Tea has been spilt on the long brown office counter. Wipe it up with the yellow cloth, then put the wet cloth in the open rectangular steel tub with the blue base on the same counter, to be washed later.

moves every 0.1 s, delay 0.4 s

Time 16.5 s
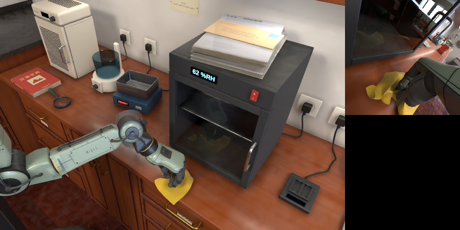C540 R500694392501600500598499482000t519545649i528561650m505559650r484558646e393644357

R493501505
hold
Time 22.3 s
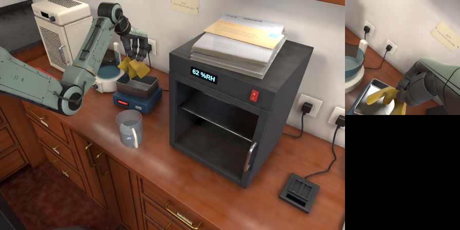C540 R462640510500600500556500583000t519545649i528561650m505559650r484558646e417623413

R499531498
R498529496
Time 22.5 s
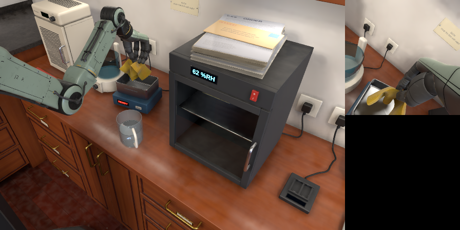C540 R463645512500600500555500583000t519545649i528561650m505559650r484558646e417623413

R497527493
R496524491
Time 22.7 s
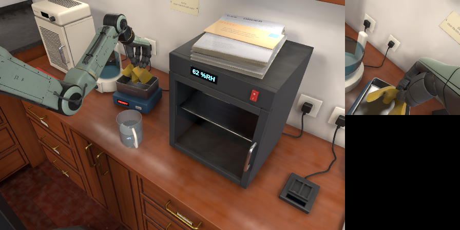C540 R463653514500600500555501583000t519546649i528561650m505559650r484558646e417623413

R496519491
R497513493
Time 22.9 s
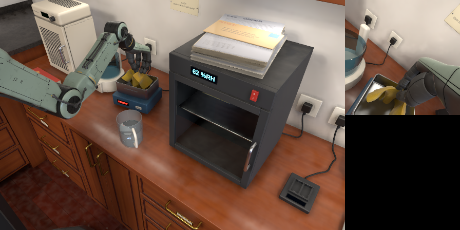C540 R463659513500600500555500583000t519546649i528561650m505559650r484558646e416625411

R499507496
hold
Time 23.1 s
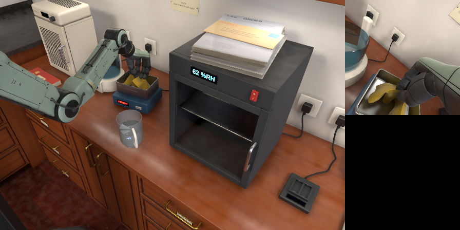C540 R462665512500600500555500583000t519546649i528561650m505559650r484558646e415626409

hold
Rt503520492
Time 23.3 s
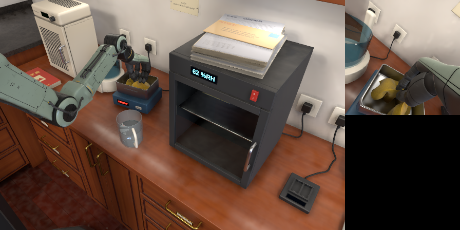C540 R462669510500600500555500583000t519545649i528561650m505559650r484558646e414628406

Rt502512495i499495498m501500498r499506500
Rt501497499i499510500m500513500r500511500
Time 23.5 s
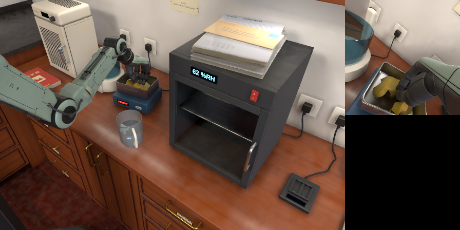C540 R461670509500600500556500583000t519545649i528561650m505559650r484558646e413629405

Rt501487500i499518501m500524502r500525502
Rt501483501i499519500m500519500r500518500
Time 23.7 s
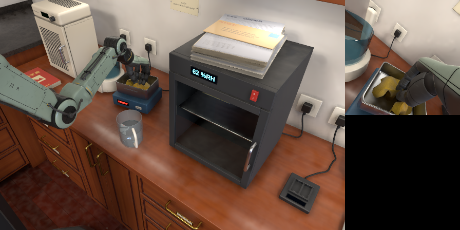C540 R461670509500600500556500583000t519545649i528561650m505559650r484558646e413629405

Ri500513499r500509499
Rt500495500i500505499r500502499
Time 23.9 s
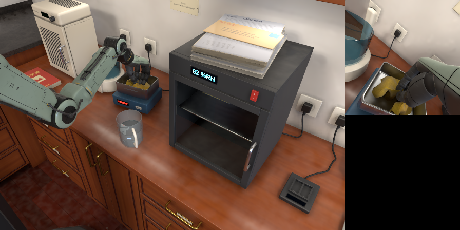C540 R461670509500600500556500583000t519546648i528562650m505561650r484562645e413629405

Rt500499500
R500499500
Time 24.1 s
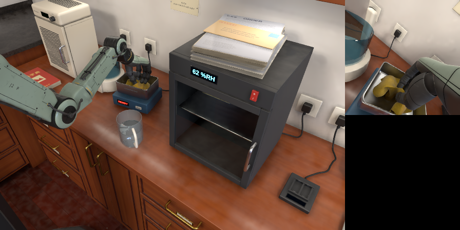C540 R461670509500600500556500583018t520538648i527574651m505577651r484577647e413629405

R500495500r500501500
R500488500t500499500i500501500m500502500r500502500
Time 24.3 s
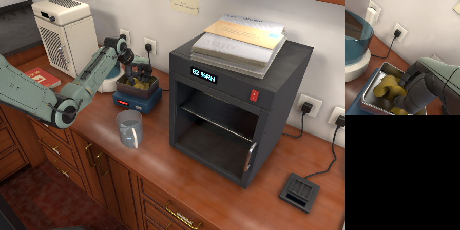C540 R461670509500600500555500583032t520530649i527581650m505582650r484581646e413629405

R499480499
R498472498i500502500
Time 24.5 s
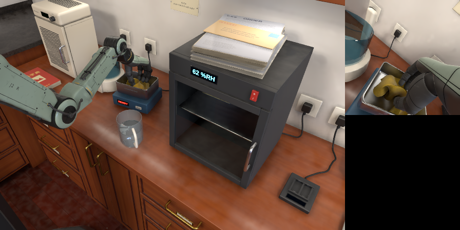C540 R461670509500600500556500583033t520530649i527582650m505582650r484582646e413629405

R494467494t500495500i500505500m500504500r500504500
R488465489t500498500i500502500m500501500r500502500
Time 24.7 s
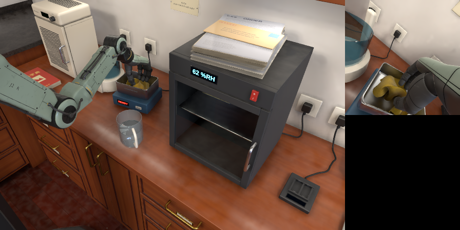C540 R461668509500600500556500583033t520530649i527582650m505582650r484582646e413629405

R482465483t500496500i500504500m500504500r500504500
R479465480t500499500i500501500m500501500r500501500
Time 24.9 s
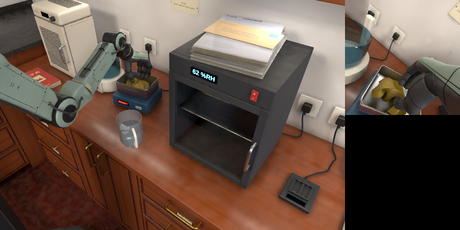C540 R461663509500600500556500583035t520529649i527583650m505584650r484584646e413629405

R479468481t500495500i500504500m500504500r500504500
R482473483t500499500i500501500m500501500r500501500
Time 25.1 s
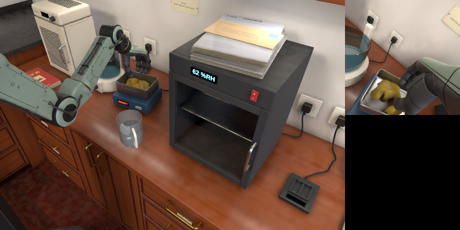C540 R460656507500600501556499583040t520527649i527586650m505586650r484586646e413628406

R487482488t500496500i500504500m500504500r500504500
R492489493t500494500i500506500m500506500r500506500
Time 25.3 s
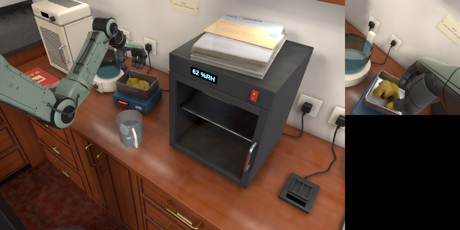C540 R455648503500600501556499583042t519526649i527587650m505587650r484587646e412629405

R497495496t500490500i500509500m500509500r500510500
Rt500491500i500509500m500509500r500509500
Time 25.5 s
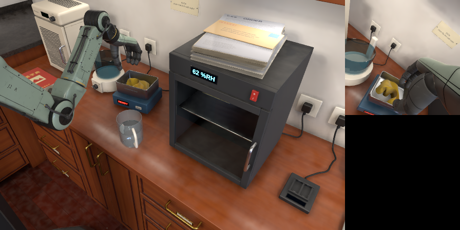C540 R451641499500600501556499583046t519524649i527589650m505589650r484589646e411630404

R500500500t500494500
hold
